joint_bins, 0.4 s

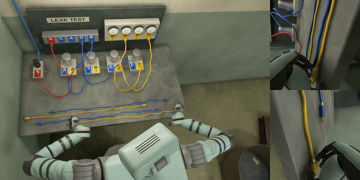R joints 9 67 -49 117 21 -91 81, 354 -424 4, 1 -63 -78, 100 1 0, 15, tips 14 20 90, 14 58 92, 5 36 62. L joints 19 60 -59 121 28 -104 90, 358 336 2, 2 56 -83, -100 3 0, 15, tips 14 -20 91, 14 -58 91, 6 -37 63. Torso joints 337. Base. Camera -21 173 1340, 38 -20 -90, -18 -97 14

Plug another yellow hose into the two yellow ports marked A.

130 127 129 125 132 129 126 26 129 132 127 129 124 128 128 128 128 131 127 128 124 130 132 125 23 129 124 128 129 132 128 128 128 128 128 128 128 128
